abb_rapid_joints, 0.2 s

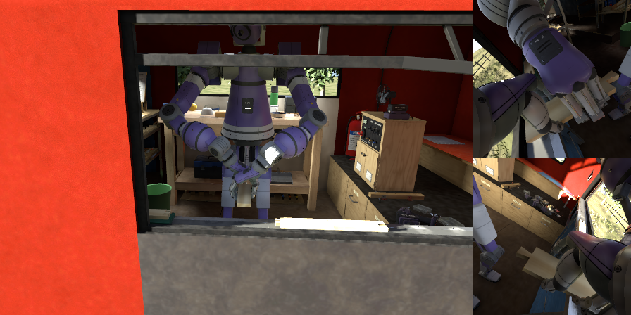R joints 48 31 -79 91 76 -48 -43, 302 2 802, -11 0 -99, -2 100 0, 52, tips 14 13 125, 21 80 126, 4 81 125, -12 81 122. L joints 48 22 -66 72 82 -59 -58, 378 3 802, -12 1 -99, 3 100 1, 50, tips 16 -14 125, 21 -79 125, 4 -78 125, -13 -78 121. Torso joints 533. Base. Camera 1522 42 1293, -96 -6 -28, -7 100 1
T_ROB_R: MoveAbsJ [47.6,31.3,-78.5,91.0,76.0,-47.8,-43.1], vmax, fine, tool0;
T_ROB_R: g_MoveTo 52.4;
T_ROB_R: Set_thumb [14.1,13.5,124.6];
T_ROB_R: Set_index [21.4,80.5,125.7];
T_ROB_R: Set_middle [3.7,81.2,125.1];
T_ROB_R: Set_ring [-12.3,81.0,122.0];
T_ROB_L: MoveAbsJ [48.4,22.1,-66.4,71.8,81.6,-58.6,-58.4], vmax, fine, tool0;
T_ROB_L: g_MoveTo 50.0;
T_ROB_L: Set_thumb [15.6,-13.6,124.5];
T_ROB_L: Set_index [20.6,-78.7,125.2];
T_ROB_L: Set_middle [3.6,-78.4,125.3];
T_ROB_L: Set_ring [-12.8,-77.9,121.3];
Set_torso [532.7];
Set_base [0.0,0.0,0.0];

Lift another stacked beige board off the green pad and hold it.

T_ROB_R: MoveAbsJ [47.5,31.4,-78.5,91.1,75.8,-47.6,-42.8], vmax, fine, tool0;
T_ROB_R: g_MoveTo 54.3;
T_ROB_R: Set_thumb [14.1,12.5,124.6];
T_ROB_R: Set_index [21.4,82.5,125.7];
T_ROB_R: Set_middle [3.7,83.2,125.1];
T_ROB_R: Set_ring [-12.3,83.0,122.1];
T_ROB_L: MoveAbsJ [48.4,22.1,-66.4,71.8,81.6,-58.5,-58.3], vmax, fine, tool0;
T_ROB_L: g_MoveTo 35.5;
T_ROB_L: Set_thumb [17.5,-46.3,116.4];
T_ROB_L: Set_index [20.3,-59.9,121.3];
T_ROB_L: Set_middle [4.1,-67.8,122.1];
T_ROB_L: Set_ring [-12.5,-74.0,120.5];
Set_base [0.0,-0.1,0.0];
